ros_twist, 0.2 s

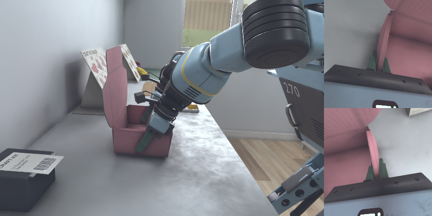R 610 -138 40, 49 -4 -87, -3 -100 3, 8. L 608 102 30, 49 -7 -87, -4 -100 5, 9. Base. Camera 573 792 343, -3 -96 -27, -100 1 6

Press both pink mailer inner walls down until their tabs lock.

right_twist: {linear: {x: 0.000, y: 0.000, z: 0.000}, angular: {x: 0.00, y: 0.00, z: 0.00}}
right_gripper: {position: 0.000}
left_twist: {linear: {x: -0.001, y: -0.006, z: 0.003}, angular: {x: 0.48, y: -0.02, z: 0.26}}
left_gripper: {position: 0.000}
cmd_vel: {linear: {x: 0.000, y: 0.000}, angular: {z: 0.00}}
